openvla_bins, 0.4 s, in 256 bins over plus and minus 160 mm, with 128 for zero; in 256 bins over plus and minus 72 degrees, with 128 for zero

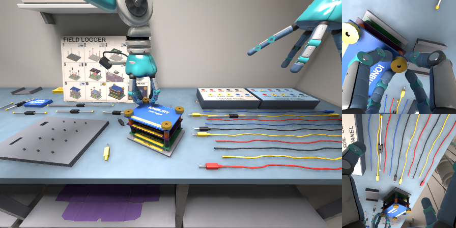R 301 -123 288, -15 83 54, -56 38 -74, 116, tips 0 -65 123, 96 0 109, 0 65 123, -96 0 109. L -79 -49 359, -1 83 56, -83 -32 46, 32, tips 0 22 123, 22 0 123, 0 -23 123, -23 0 123. Base. Head 0 34. Camera 266, 0 -82 -57

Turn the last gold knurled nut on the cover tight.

128 128 128 128 128 128 234 128 128 128 128 128 128 128 128 128 128 128 128 128 128 128 129 66 86 32 128 124 128 123 128 128 128 134 128 133 128 128 128 128 128 128 128
